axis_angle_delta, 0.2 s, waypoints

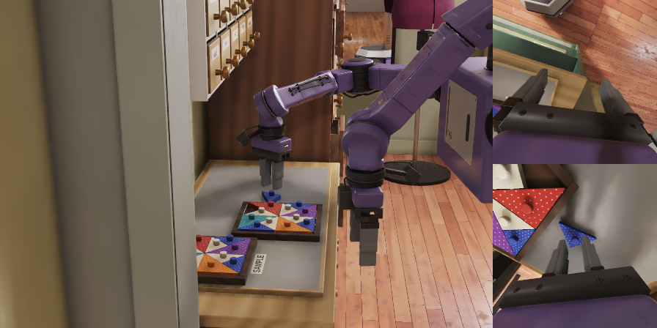R 528 -235 61, 0 0 -100, 71 -70 0, 28. L 390 310 124, 0 0 -100, 0 100 0, 94. Base. Camera 612 1492 666, -1 -95 -31, -100 2 -2

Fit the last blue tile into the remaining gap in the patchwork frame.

right position: 0.0 -0.1 -1.8; rotation: 0.78 -0.34 0.53 0.8
left position: 0.0 0.0 0.0
base: 0.0 0.0 0.0
